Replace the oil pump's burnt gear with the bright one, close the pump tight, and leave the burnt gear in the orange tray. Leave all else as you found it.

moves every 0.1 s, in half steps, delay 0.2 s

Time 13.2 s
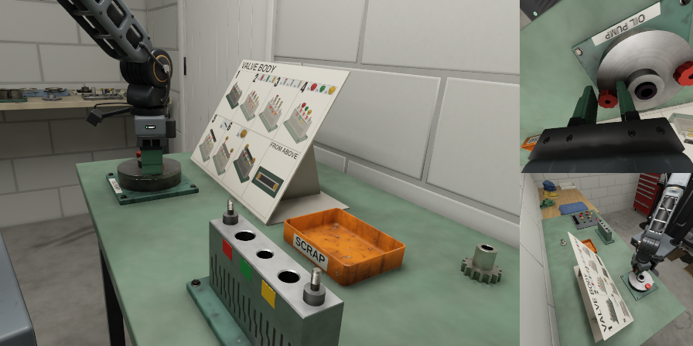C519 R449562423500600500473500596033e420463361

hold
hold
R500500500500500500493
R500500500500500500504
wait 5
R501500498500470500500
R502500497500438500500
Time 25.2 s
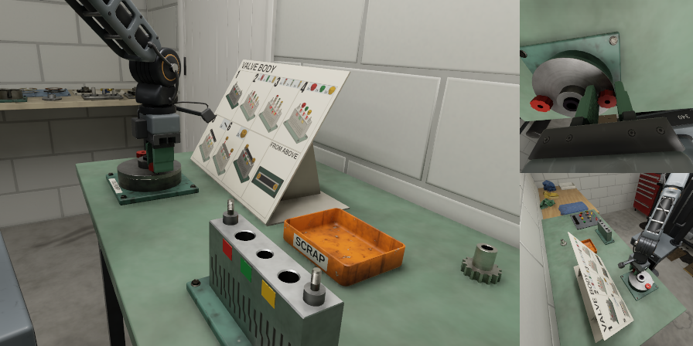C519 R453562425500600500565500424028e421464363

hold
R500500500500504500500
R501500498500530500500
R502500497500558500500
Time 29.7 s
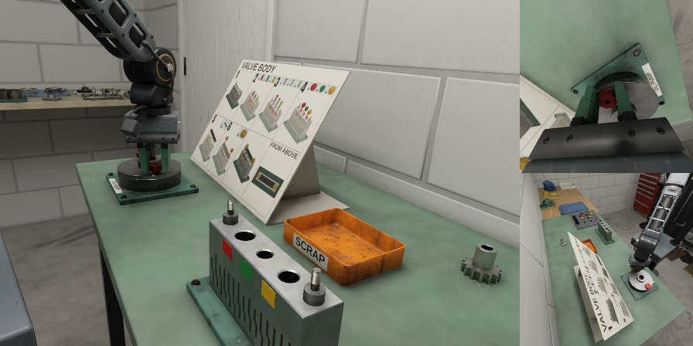C519 R452562422500600500405500469028e421463361

R506500506499378502500
R503500507499380502500
R500500507500380500500
R500500507500378500500
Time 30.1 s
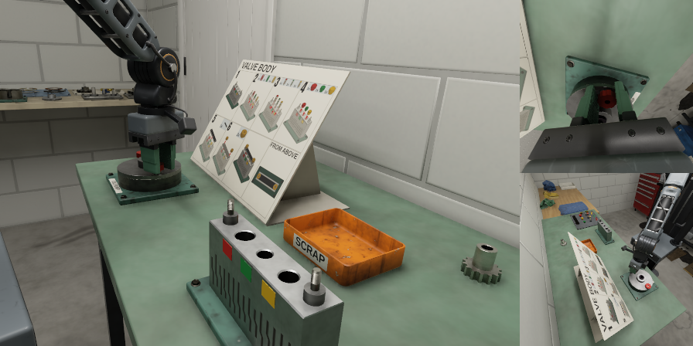C519 R453562423500600500465500406028e421464362

R497500508499382502500
R497500505499400502500
R496500502500424500510
R497500501500456500505
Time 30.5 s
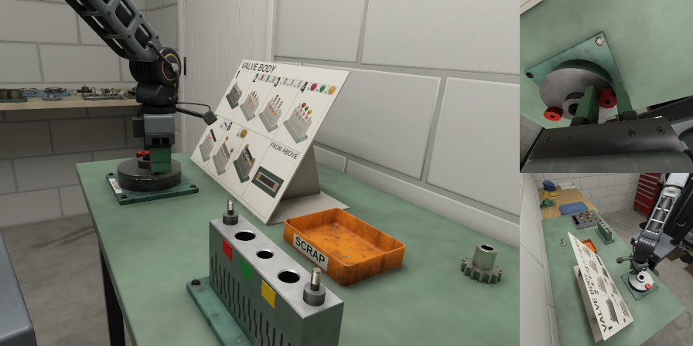C519 R453561425500600500549500413028e421464363

R498500499500482500500
hold
R500498500500504500500
R503500499500530500500
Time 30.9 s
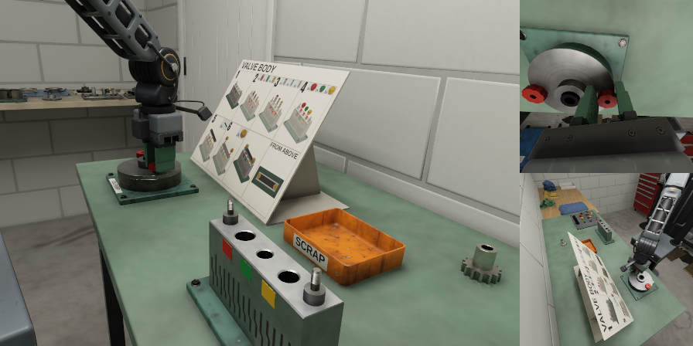C519 R453562425500600500571500430033e421464363

R502500497500558500500
R502500494500588500500
R503500492500610500500
R503500492500618500500
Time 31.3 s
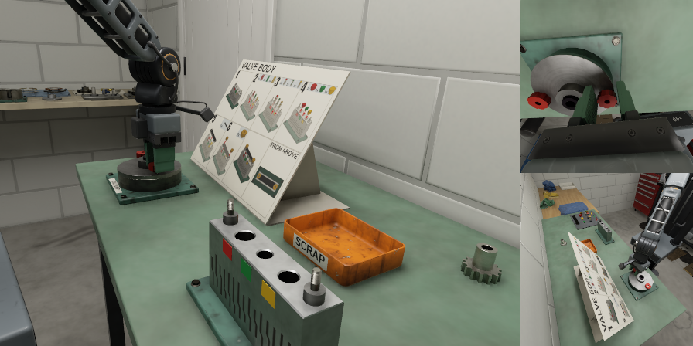C519 R453561425500600500548500412033e421464362

R500500493500620500500
R497500493500622500500
R496500492501622498500
R494498494499620497500
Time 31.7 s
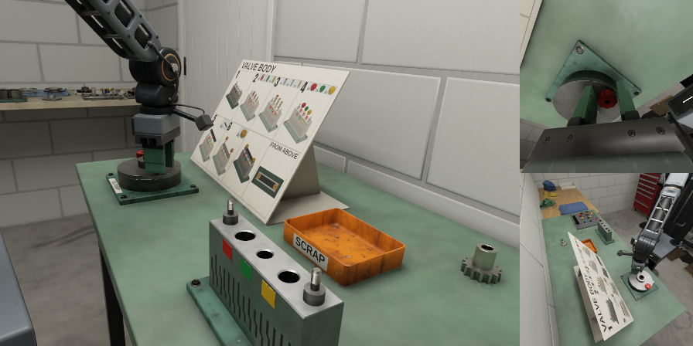C519 R453562423499600500463500407033e421463361

R493498496500620500500
R492500497500620500500
R492500497500622500500
R492500502500622500500
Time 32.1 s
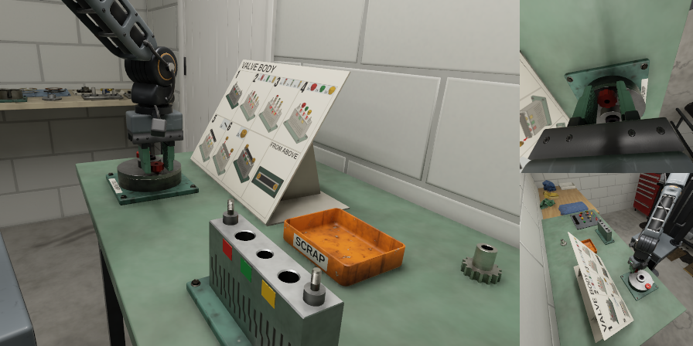C519 R452561422500600500404500471033e420463360

R492500504500620500500
R494500506500620500500
R495500504500618500500
R497500505500600500500
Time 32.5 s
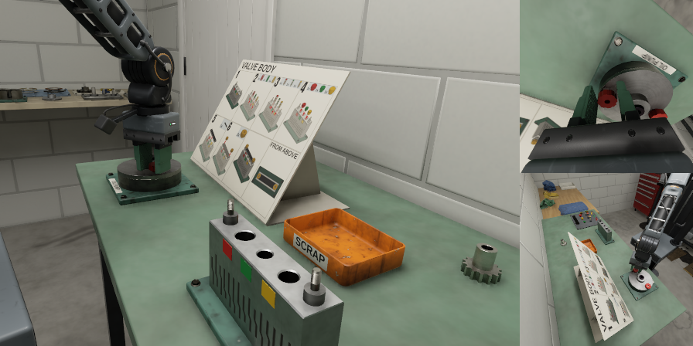C519 R450561422500600500417500556033e420463361

R497500505500576500485
R499500502500544500500
R500500500500518500500
hold
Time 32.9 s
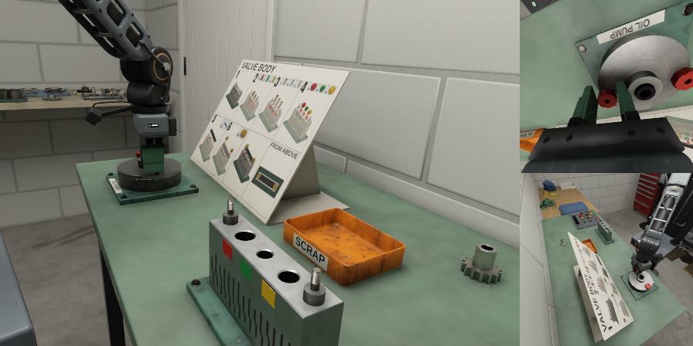C519 R449561423499600500470500595033e420463361

R500500500500494500500
R502500497500466500500
R503500495500432500500
R504500493500404500500
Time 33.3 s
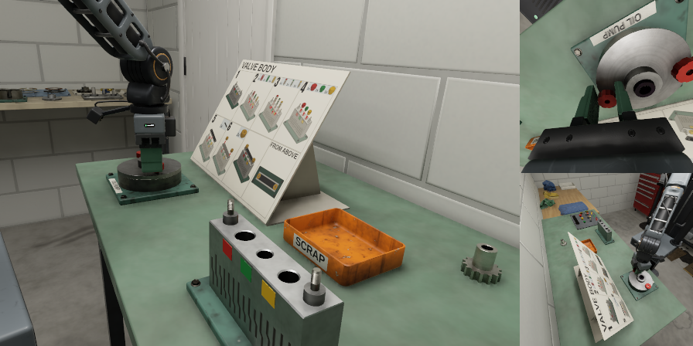C519 R449561423499600500469500595028e420463361

R506500494500388500500
R508500496500380500500
R508500496500380500500
R508500498500380500500
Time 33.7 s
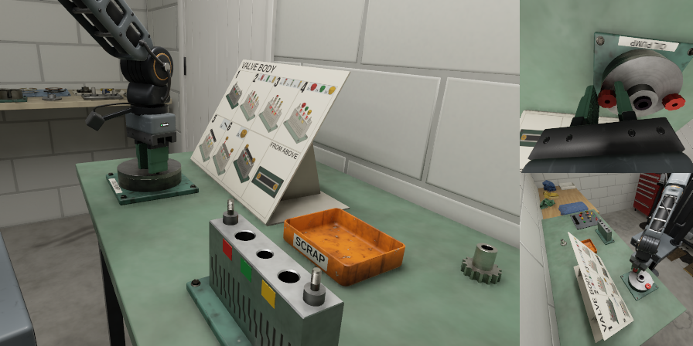C519 R450561422500600500414500550028e420463360

R507500500499380502500
R508500503499378502500
R507500504499378502500
R506500506499380502500
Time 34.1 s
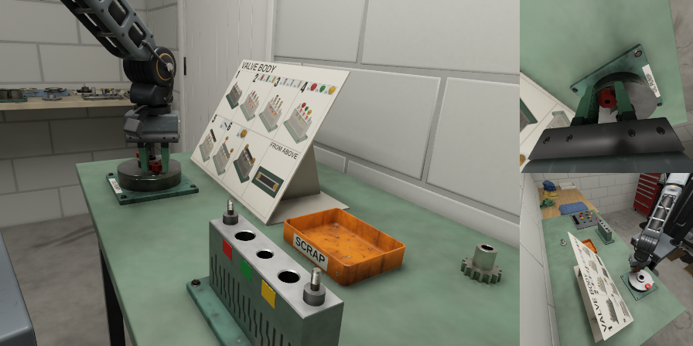C519 R452561422500600500407500464028e420463361

R506500506499380502500
R503500507500378500500
R500500507500378500500
R498500506500380500500
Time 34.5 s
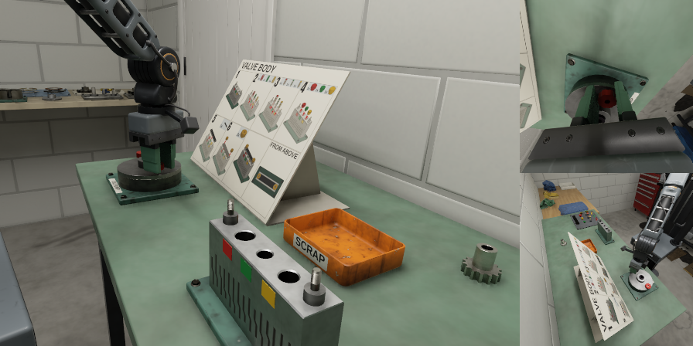C519 R453561423500600500470500405028e421464361

R497500508500382500500
R497500505499394502500
R495500504500414500500
R496496502500450500500
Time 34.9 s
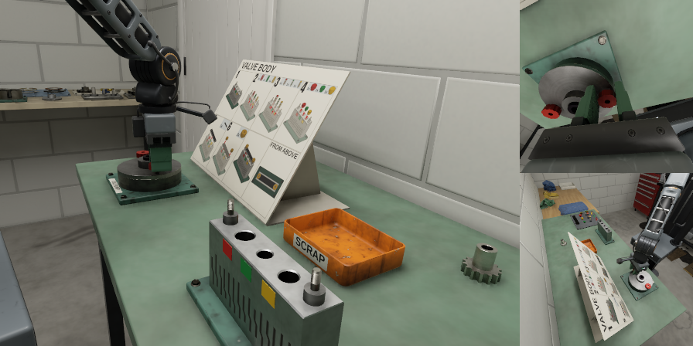C519 R453561425500600500554500416028e421464363

R500492500500482500500
R500492500
R500496500
hold
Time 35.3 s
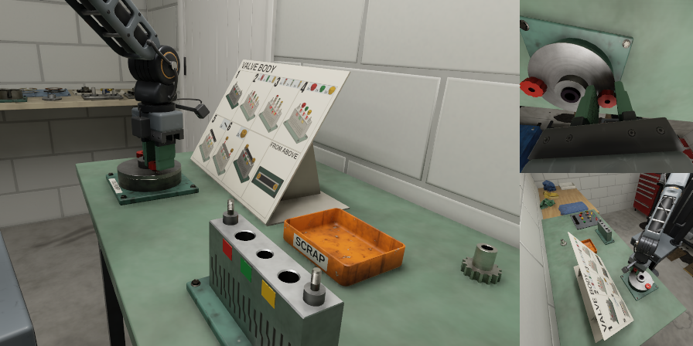C519 R453560425500600500577500436028e421464362

hold
hold
R501480498
R502464494
R507464478500506500500
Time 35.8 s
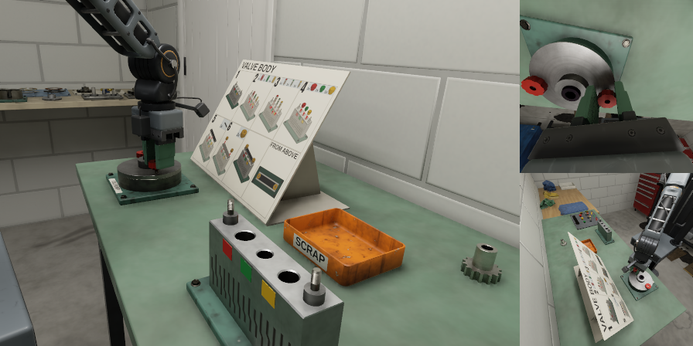C519 R453559425500600500577500436028e421463361

R514478457500510500500
R520494437500514500500
R524508427500518500500
R521532439498514499500
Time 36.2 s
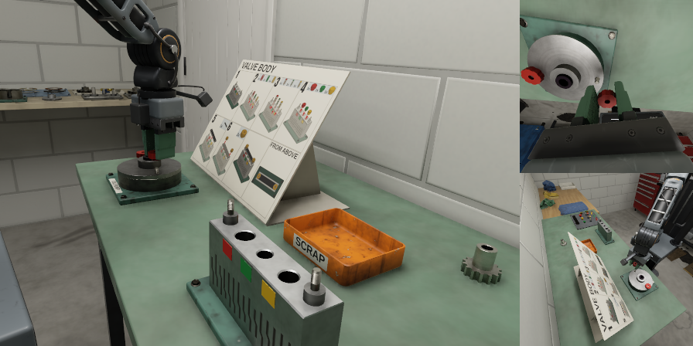C519 R455554417500600501573501431028e419460354

R513554458498510499500
R506570480
R503572492
R501560498
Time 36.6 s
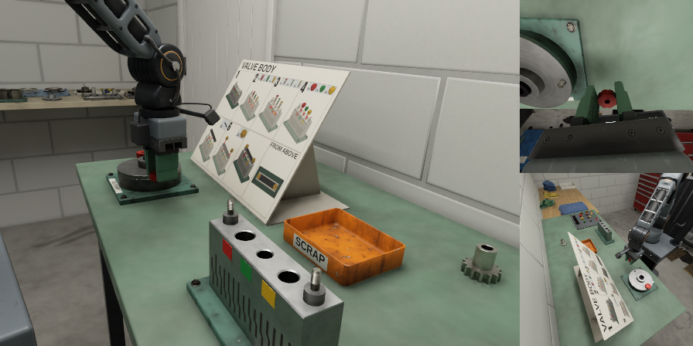C519 R458564407500600500567500426028e421460354

R500540500
R500522500
R498512499500500500512
hold
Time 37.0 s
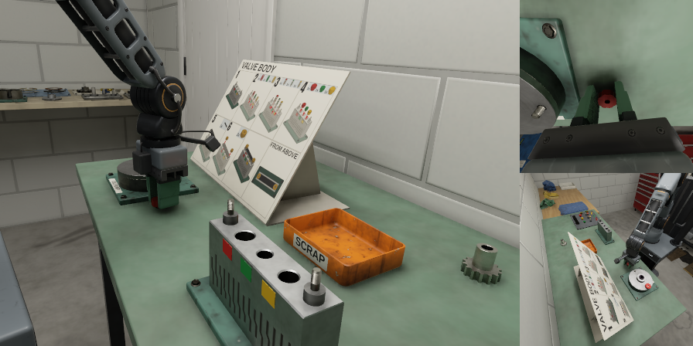C519 R459574407500600500567500426028e425463359

R500502500
hold
hold
hold
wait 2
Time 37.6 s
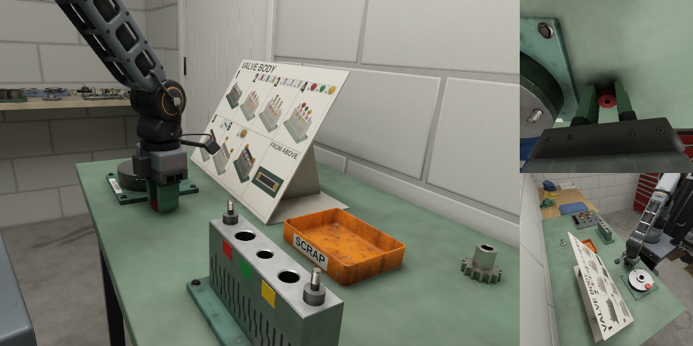C519 R459574407500600500567500426031e425463359

hold
hold
R500476500
R500452500
R500432500
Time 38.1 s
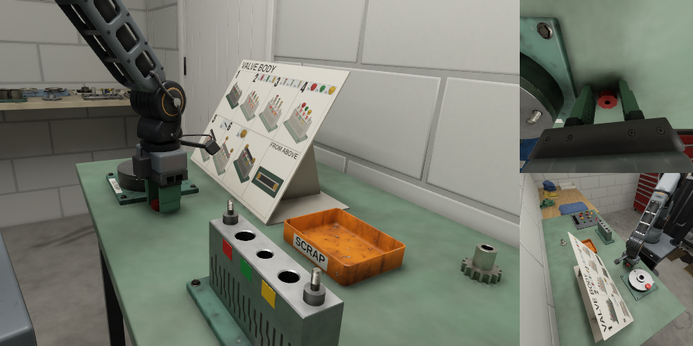C519 R459574407500600500567500426040e424463358

R501426503500506500494
R496432514500530500500
R489448524500560500500
R484470535500584500500
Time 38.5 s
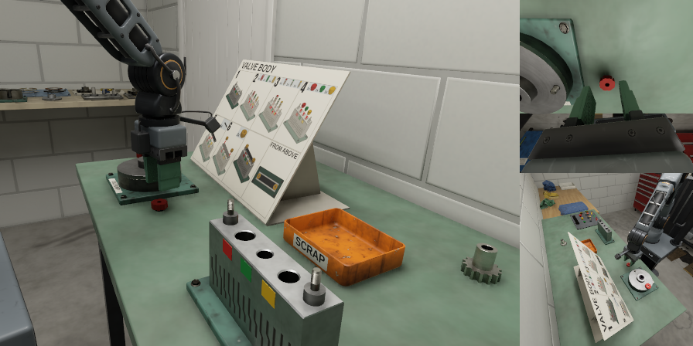C519 R458559407500600500563500423039e419459351

R481488540500598500500
R481496543500604500500
R481498543500606500500
R480498542500606500500
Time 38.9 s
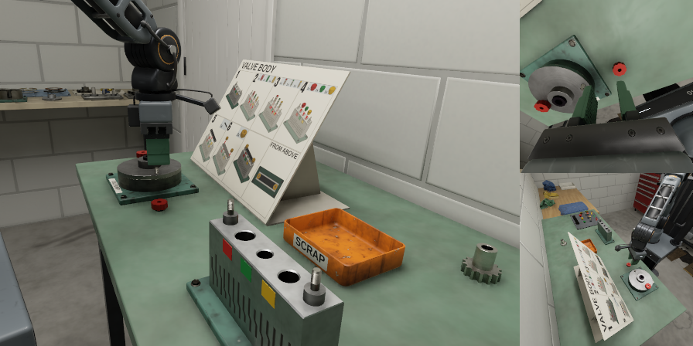C519 R455554415500600500505500400034e418460354

R480498542500604500500
R481496543501604498500
R481496543503606499500
R480498542502606501500
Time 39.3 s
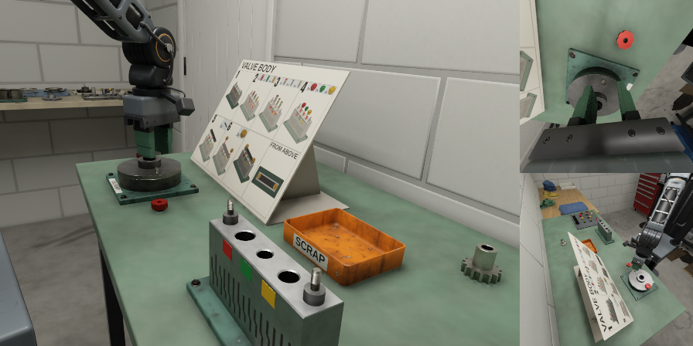C519 R450553424500600499434499425034e418462359

R480498542500606500500
R481498543500606500500
R481496543501606498500
R480498542501606498500
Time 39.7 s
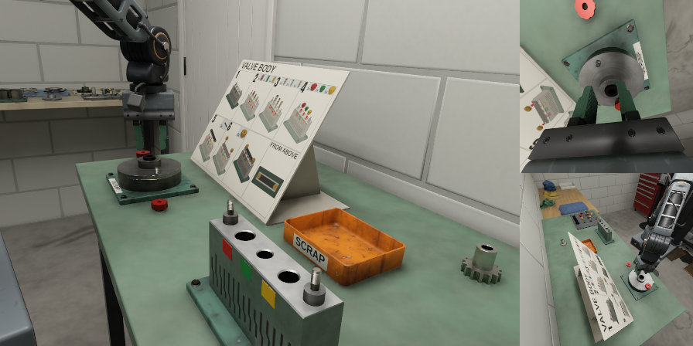C519 R446552433500600500400500494034e418464365

R480498542501604498500
R481500540502602501500
R483504537502596501500
R488510528500572500500
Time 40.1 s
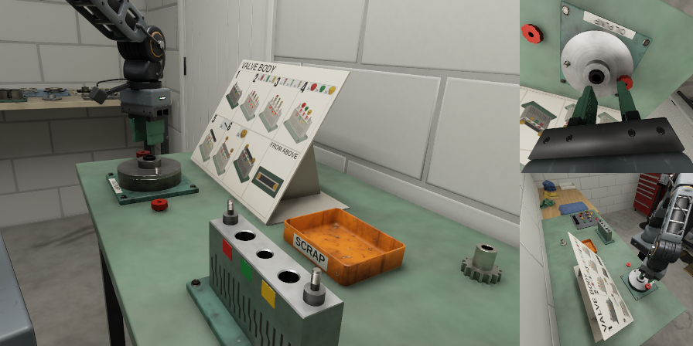C519 R442552442500600500425500566034e417468370

R492516519500546500500
R497512508500522500500
hold
hold
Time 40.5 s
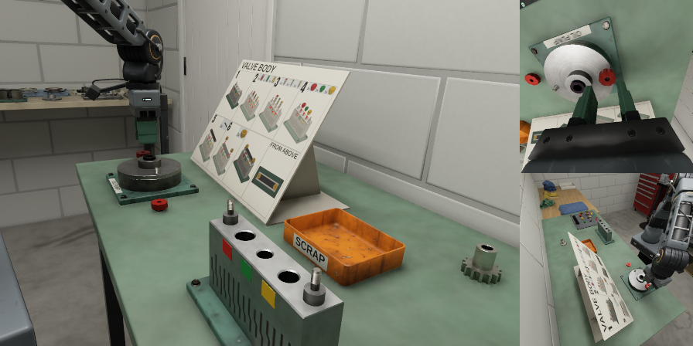C519 R439554448500600500463500593034e417470374

hold
hold
R500514500
R500526500503500499500
R500530500
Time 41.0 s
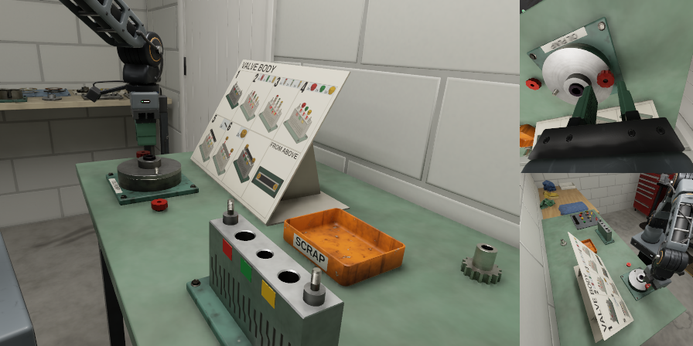C519 R439555448500600500463500593034e417471374

R501524498500502500500
R501520498
R500514500500500500484
R500510500
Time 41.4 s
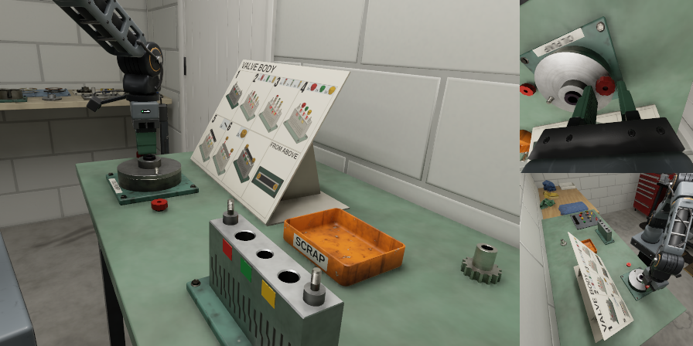C519 R440561448500600500464500593034e418472376

R500506500
R500504500
hold
hold
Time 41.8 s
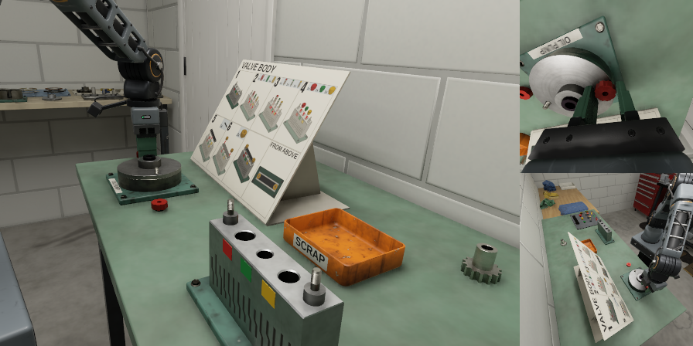C519 R440562448500600500464499593028e418472377

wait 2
R499502502500452500500
R497502505500404500500
R494502506500384500500
R493502503498380499500
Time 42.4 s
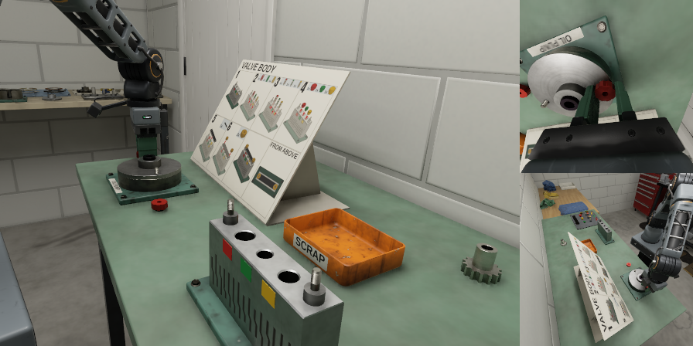C519 R439562448500600501444499583028e418472377

R493502503498378499500
R493502500498378499500
R491500499498378499500
R492500497498378499500
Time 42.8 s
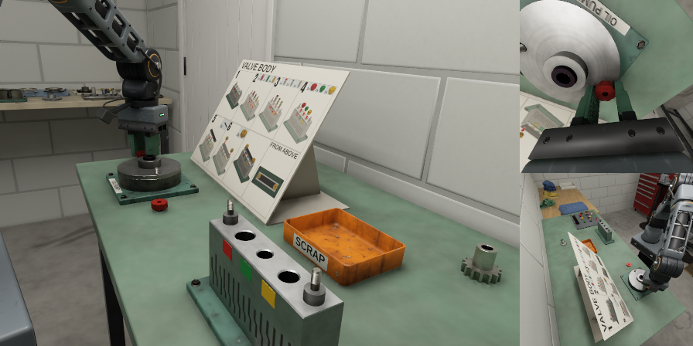C519 R438562449500600501400500509028e417473377

R493500496500378500500
R494502494500378500500
R496502492500380500500
R498502492498380499500
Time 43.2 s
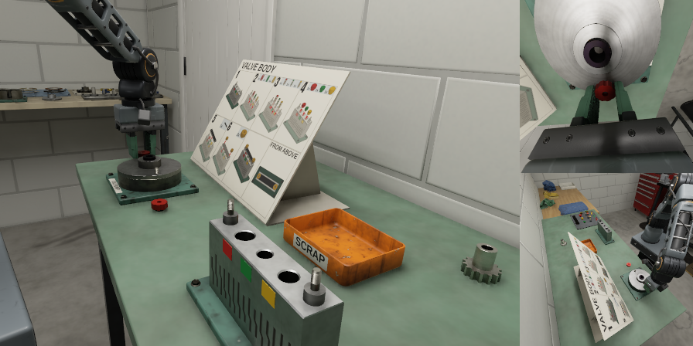C519 R436562448500600501431500427028e417472377

R501502491498380499500
R501500491497380501500
R503500492497380501500
R504500493498390499510
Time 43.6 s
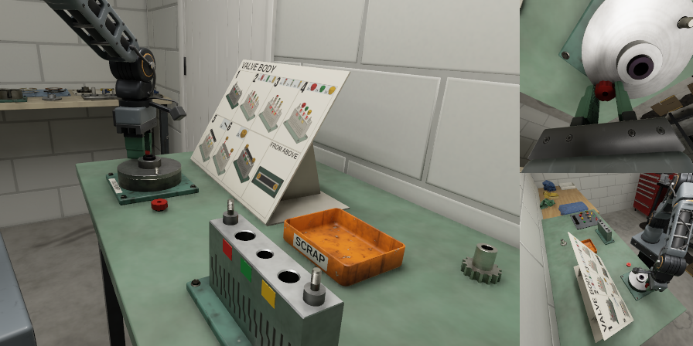C519 R436562447500600501513501401028e416471375

R503502495500430500506
R501502498500472500500
hold
R500500500
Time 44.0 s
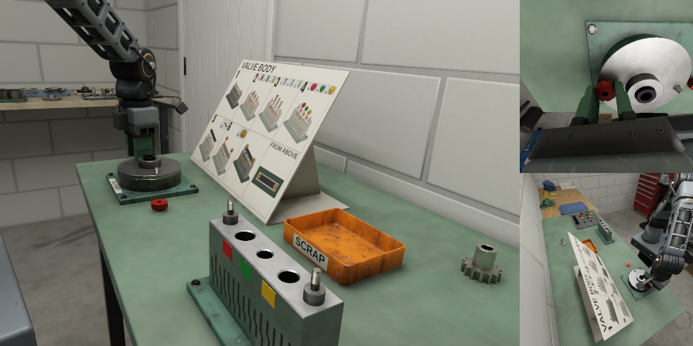C519 R436562446500600501570501429029e417471375

hold
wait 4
R499500502500528500500
R498500503500560500500
R497500505500590500500
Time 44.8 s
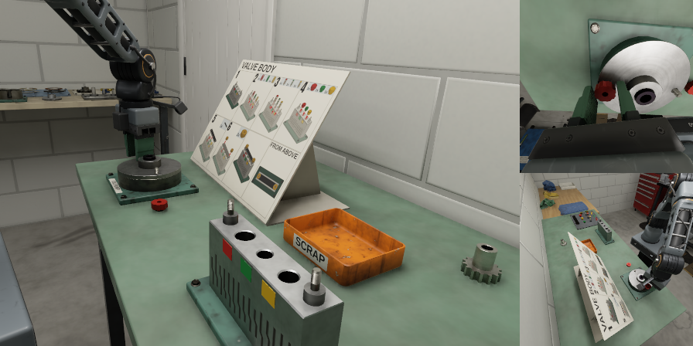C519 R436563446500600501569501428034e417471375

R497500508500610500500
R499500509500618500500
R502500508500620500500
R503500507500620500500
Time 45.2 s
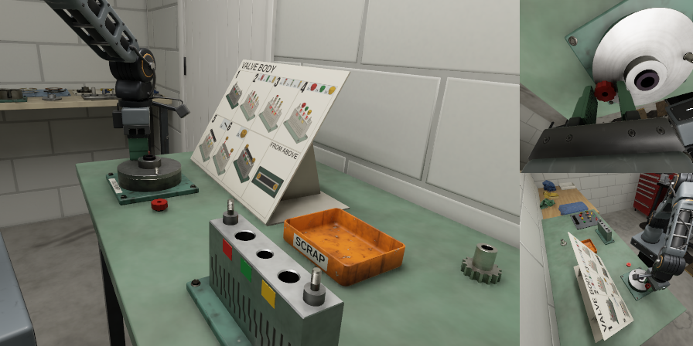C519 R436562447500600500506500400034e416471376

R504500508500622500500
R506500506501622498500
R507500504501620498500
R508498503502620501500
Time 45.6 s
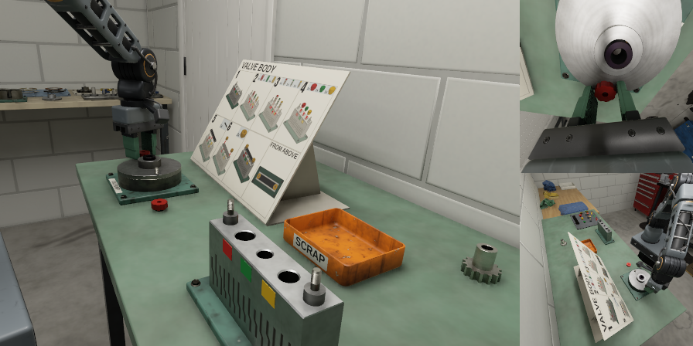C519 R436563449500600500426500433034e417472377

R509500501502620501500
R508500498500622500500
R508500496500622500500
R506500494500620500500
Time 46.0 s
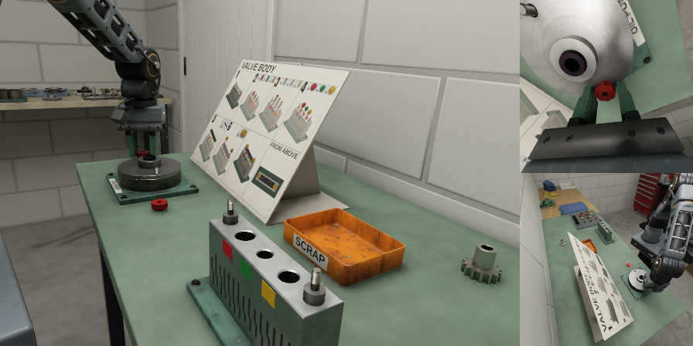C519 R438562449500600501401500516034e418473377

R506500494500616500500
R503500495500600500500
R503500495501576498489
R502500497501544498500
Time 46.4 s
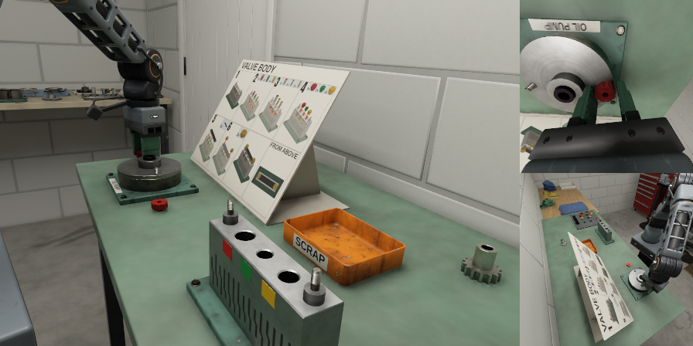C519 R439562448500600500448500585034e418472377

R500500500500518500500
hold
R500500500500494500500
R499500502500470500500
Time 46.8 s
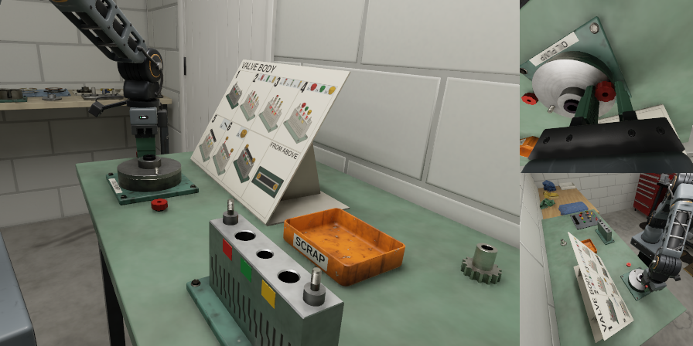C519 R440562448500600500474500597028e418472377

R498500503500442500493
R497500505500412500500
R494500506500390500500
R492500504499382502500
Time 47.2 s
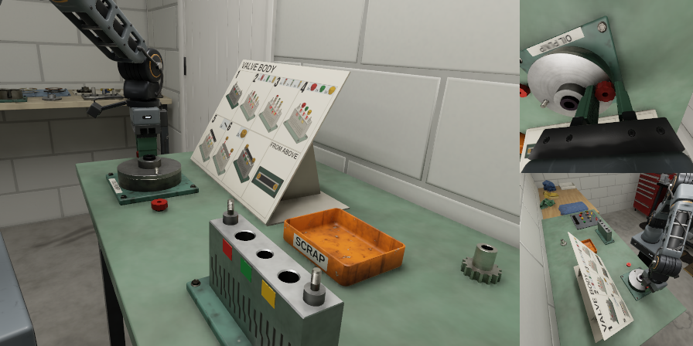C519 R439562448500600501447500585028e418472377

R492500504497380501500
R492500502500380500500
R491500499500380500500
R492500497500378500500
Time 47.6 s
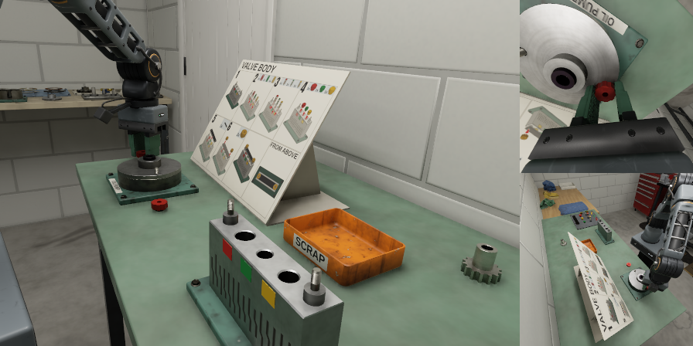C519 R438562449500600500401500513028e417473377

R492500497500378500504
R493500496498380499500
R494500494498380499500
R496498492499380502500
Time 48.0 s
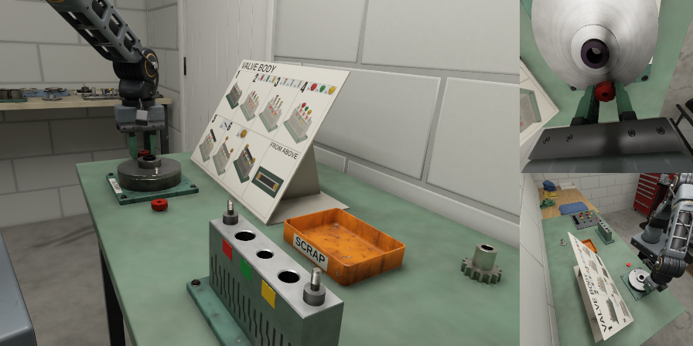C519 R436562449500600501428501431028e417472377

R498498492499378502500
R500498493498378499500
R501498491498382499500
R502500494498400499500
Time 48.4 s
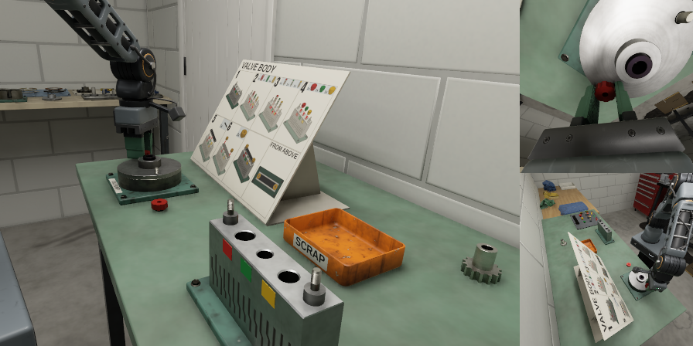C519 R436562447500600501509501400028e416471375

R503500495500424500510
R501500498500456500505
R501500498498482499500
hold
